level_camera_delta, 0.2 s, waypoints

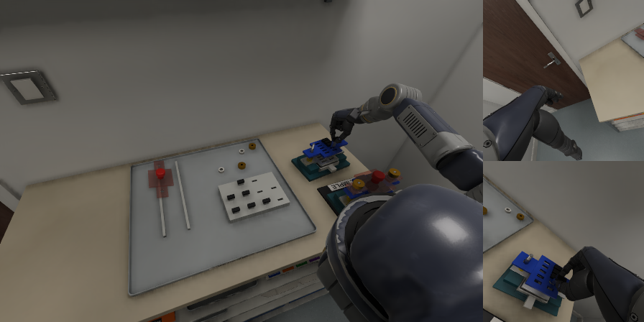R 325 471 601, -2 100 3, -39 -4 92, 0, tips 15 37 124, 16 58 125, 7 45 63, -10 42 56, -22 41 51. L -562 259 -60, 0 100 0, 56 0 -83, 96, tips 15 12 123, 21 -106 124, 4 -106 125, -13 -107 122, -28 -104 102. Base. Head -34 44. Camera 606, 0 70 72, 100 0 0

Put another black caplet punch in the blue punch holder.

R501507500500500500500t501511496i502490496m500500500r500500500l501499501 L500500500500500500500 B500501501
